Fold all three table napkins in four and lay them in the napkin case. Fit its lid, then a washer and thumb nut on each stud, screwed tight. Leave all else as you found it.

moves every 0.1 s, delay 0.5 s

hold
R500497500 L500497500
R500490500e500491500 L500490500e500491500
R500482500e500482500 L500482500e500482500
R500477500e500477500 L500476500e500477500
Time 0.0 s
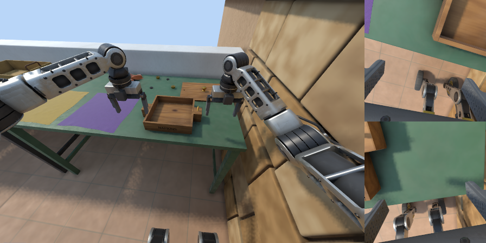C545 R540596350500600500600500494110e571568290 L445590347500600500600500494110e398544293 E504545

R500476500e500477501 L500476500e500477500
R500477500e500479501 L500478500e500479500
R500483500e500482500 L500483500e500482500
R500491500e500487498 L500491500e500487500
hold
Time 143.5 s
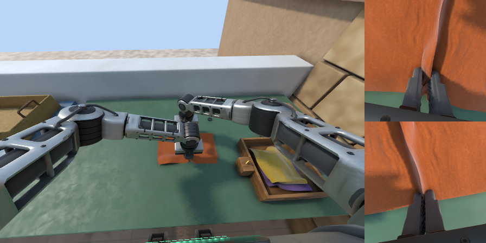C549 R502641344500600497400500495004e554563302 L504641314499599513600500505011e437562296 E496548

R501502500500500500504
hold
L500502500499500500504
hold
hold
hold
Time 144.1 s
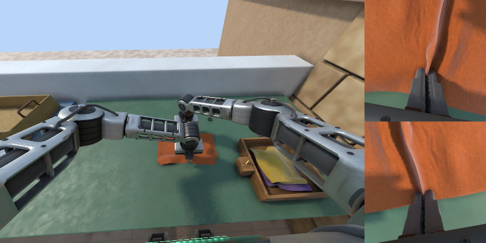C549 R502641344500600497400500495003e554563302 L504641314499599513600500505003e437562296 E496548

hold
R500498500500500500490 L499498500500500500490
R500492500e503492503 L499492500
R500483500 L500484500
R500478500 L500479499
R500482500 L500482499
R500488500 L500488500
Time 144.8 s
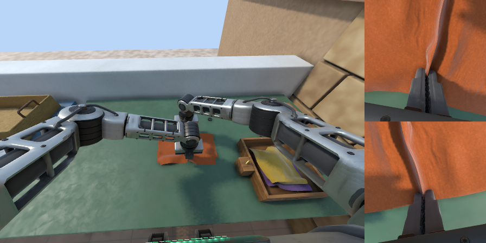C549 R502641344500600497400500495003e555563302 L504640314500599512600500505003e437562296 E496548

R500494500 L500494500
hold
hold
hold
hold
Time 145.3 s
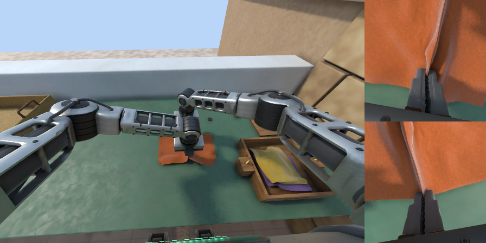C549 R502633344500600497400500495003e558558304 L503632314500599512600500505003e435557297 E496548

R500494500 L501494500
R500485500 L501485500
R500472500 L500472500e497482505
R500461500 L499461500
R500453500 L500453501
R500450500 L500450500
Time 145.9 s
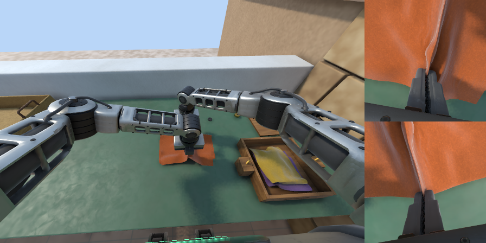C549 R502631344500600497400500495003e558557304 L504630313500599512600500505003e435557297 E496548

R500448500e505471504 L500449500
R500448500 L500449500
R500449500 L500449500
R500450500e500488500 L500449500e501471501
R500452500e498477500 L500452500e501471499
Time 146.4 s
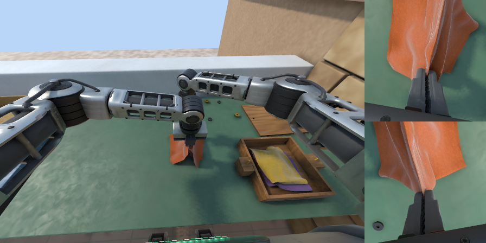C549 R502609344500600498400500495003e562547306 L504608314500599512600500505003e432545300 E496548

R500458499e498471500 L500457500
R500468500 L500469500
R500480500 L501481500
R500492500 L501492501
hold
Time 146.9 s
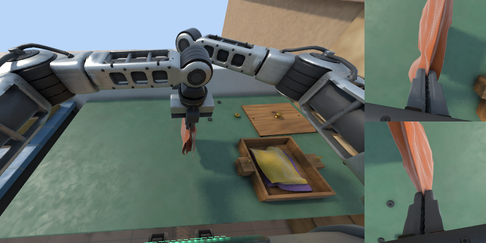C549 R502584344499600497400499495003e563537307 L504583314500599512600500505003e432534300 E496548

hold
hold
hold
R500500500
L500501499
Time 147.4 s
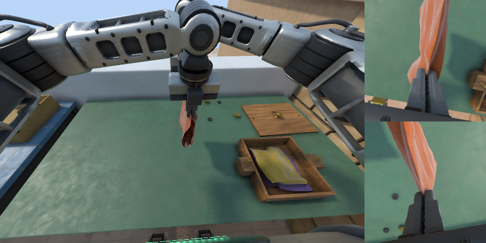C549 R502571344500600497400500495003e562528307 L504571314500599512600500505003e433525300 E496548

hold
hold
hold
hold
hold
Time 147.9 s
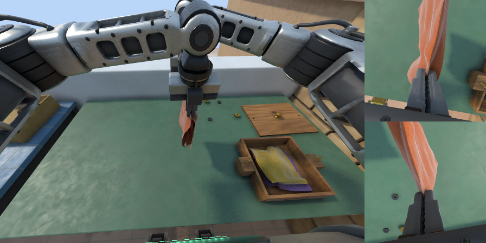C549 R502571344500600497400500495003e562528307 L504571314500599512600500505003e433526300 E496548

hold
hold
hold
hold
hold
